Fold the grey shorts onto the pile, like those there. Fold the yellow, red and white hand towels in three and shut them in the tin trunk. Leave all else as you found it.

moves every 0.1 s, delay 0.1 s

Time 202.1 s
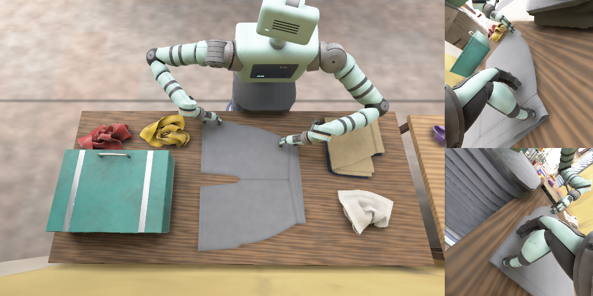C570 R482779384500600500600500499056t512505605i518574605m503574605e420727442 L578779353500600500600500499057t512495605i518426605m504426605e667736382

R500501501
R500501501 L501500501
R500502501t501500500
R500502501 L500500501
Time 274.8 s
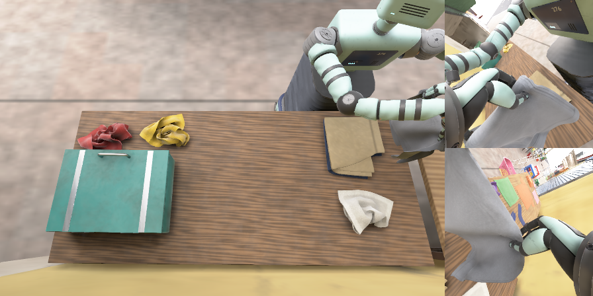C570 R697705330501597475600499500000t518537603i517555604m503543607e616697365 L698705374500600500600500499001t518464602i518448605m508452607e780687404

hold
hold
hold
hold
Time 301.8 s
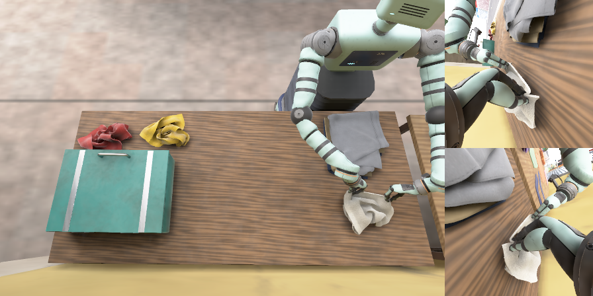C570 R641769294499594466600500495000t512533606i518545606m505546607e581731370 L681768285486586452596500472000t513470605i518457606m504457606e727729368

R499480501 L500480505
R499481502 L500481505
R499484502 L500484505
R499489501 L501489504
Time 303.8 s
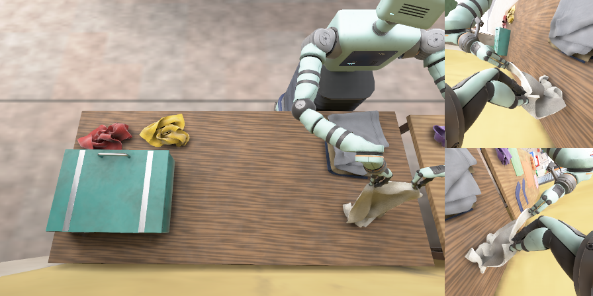C570 R639721294500591458600499497000t512533606i518545606m505546607e577708366 L679720292496586449600500493000t513470605i518457606m504456606e739710367

R495461506498500500500 L496461509499497501500
R495461508498500500500 L495461510499497501500
R495462509498500500500 L495462510499497501500
R495462509498500500500 L496462511499496500500
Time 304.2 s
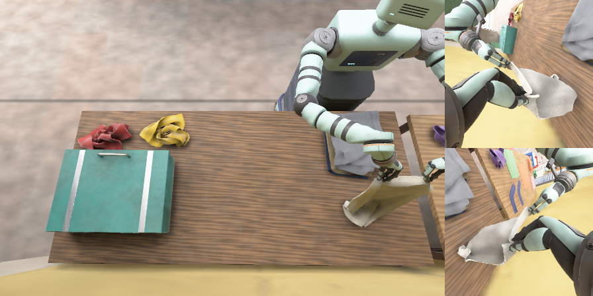C570 R636704297500590455600499497000t512533606i518545606m505546607e575699366 L677704296497586448600502497000t513470605i518457605m504456606e739701366

R496463510498500500500 L496462511499496500500
R496463511498500500500 L497463512499497501500
R497464512498500500500 L498464514499498501500
R498464514498500500500 L498464515498499501500
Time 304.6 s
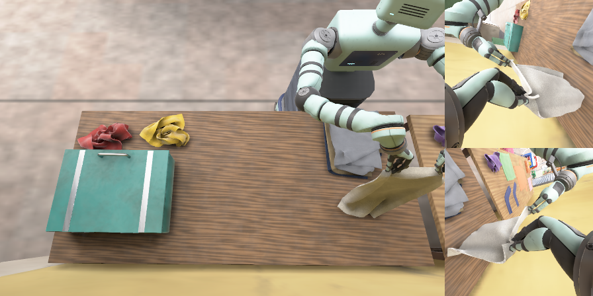C570 R635688301500588453600498497000t512533606i518545606m505546607e575690367 L676688301499585447600502502000t513470605i518457605m504456606e738691367

R498465516497500500500 L498465517498499501500
R498465518497500500500 L498465519498499500500
R498466520498500500500 L498466520498499500500
R498468521498500500500 L499468520498499501500
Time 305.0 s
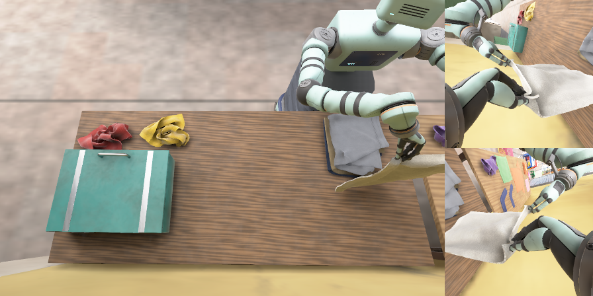C570 R634673308500586449600498497000t512533606i518545606m505546607e574681369 L675673308499583444600503504000t513470605i518458605m504456606e739683369

R499471520498500500500 L500471519499499501500
R500477516498500500500 L500477515499499501500
R500483512 L499483511
R500491507 L499491506
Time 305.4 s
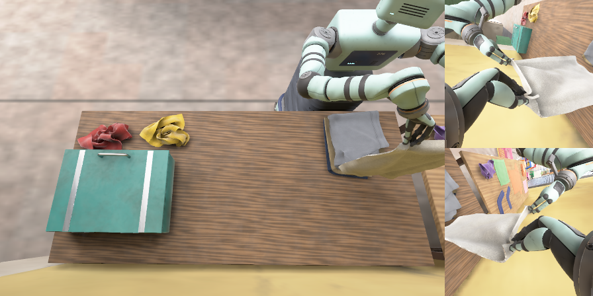C570 R634663315500585447600498497000t512533606i518545606m505546607e573675372 L675663315499582443600505505000t513470605i518458605m504456606e739677371

L500496503
hold
hold
hold
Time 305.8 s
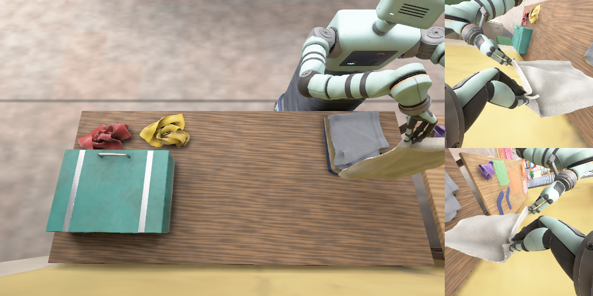C570 R634663315500585447600498497000t512533606i518545606m505546607e573675372 L675662315499582443600505505000t513470605i518458605m504456606e739676371

hold
hold
hold
hold
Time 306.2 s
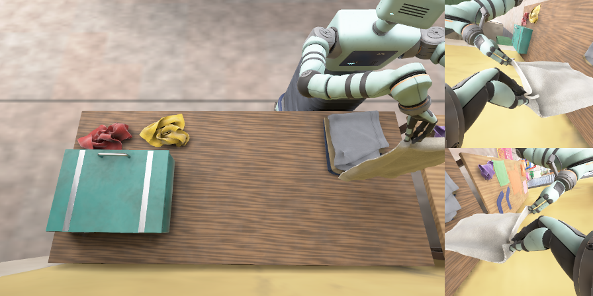C570 R634663315500585447600498497000t512533606i518545606m505546607e573675372 L675662315499582443600505505000t513470605i518458605m504456606e739676371

hold
hold
hold
hold
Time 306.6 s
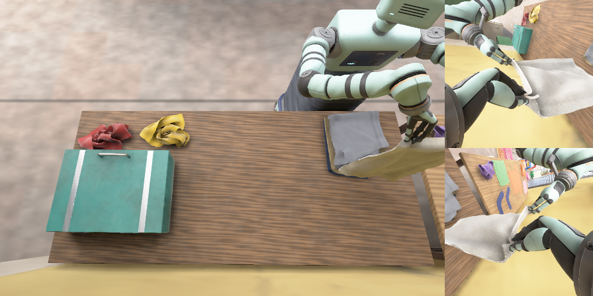C570 R634663315500585447600498497000t512533606i518545606m505546607e573675372 L675662315499582443600505505000t513470605i518458605m504456606e739676371

hold
hold
hold
hold
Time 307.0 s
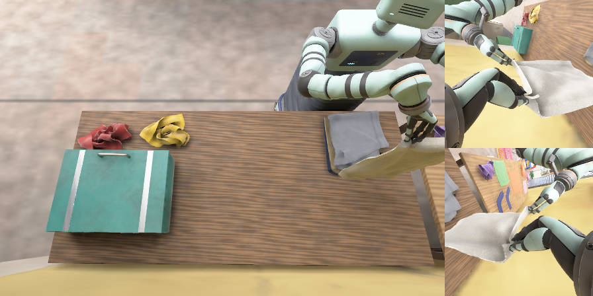C570 R634663315500585447600498497000t512533606i518545606m505546607e573675372 L675662315499582443600505505000t513470605i518458605m504456606e739676371

hold
hold
hold
hold
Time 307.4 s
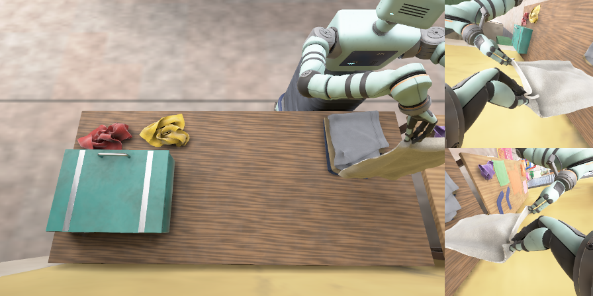C570 R634663315500585447600498497000t512533606i518545606m505546607e573675372 L675662315499582443600505505000t513470605i518458605m504456606e739676371

hold
hold
hold
B500495500
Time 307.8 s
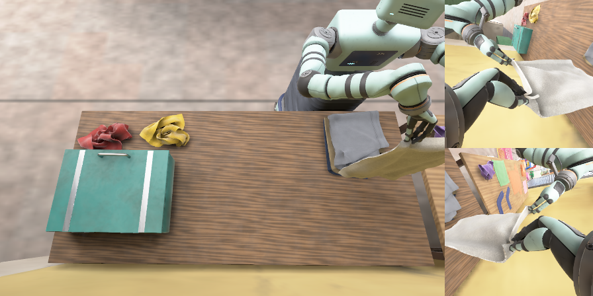C570 R634663315500585447600498497000t512533606i518545606m505546607e573675372 L675662315499582443600505505000t513470605i518458605m504456606e739676371

B499487500
B499478500
B499470500
B498463500
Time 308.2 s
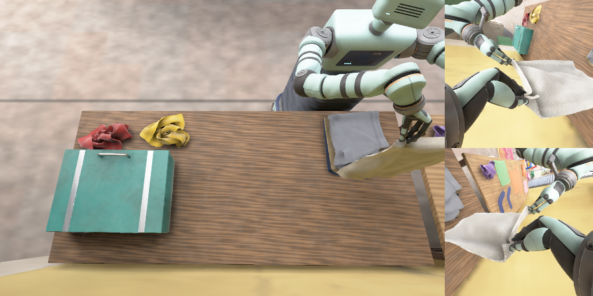C570 R626663316500585447600499497000t512533606i518545606m505546607e564675372 L667662315499582443600505505000t513470605i518458605m504456606e730676371

B497456500
R499498502 B498449500
B498443500
B497439500
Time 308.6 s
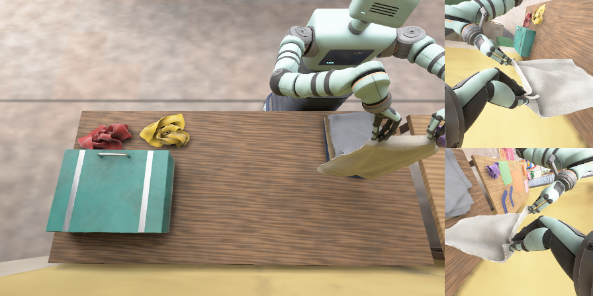C570 R604663317500585447600498497000t512533606i518545606m505546607e542675373 L645662317499582443600505505000t513470605i518458605m504456606e708676373

L497499501 B496435500
B497433500
B497431500
B497431500
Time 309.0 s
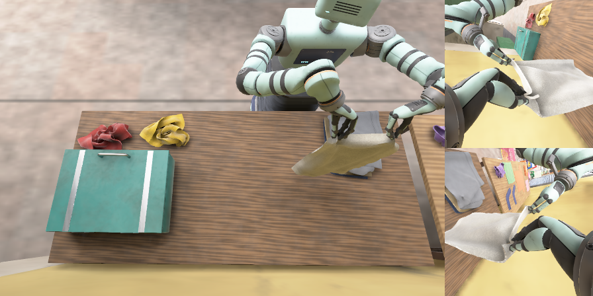C570 R574663319500585447600498497000t512533606i518545606m505546607e513675375 L614662319499582443600505505000t513470605i518458605m504456606e679676374

B496432500
B496433500
B497436500
B497440500
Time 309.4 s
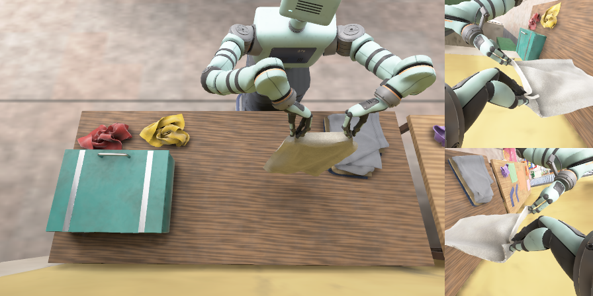C570 R544663321500585447600498497000t512533606i518545606m505546607e483675377 L584662320499582443600504505000t513470605i518458605m504456606e649676376

B497445500
B498450500
B498456500
B498464500
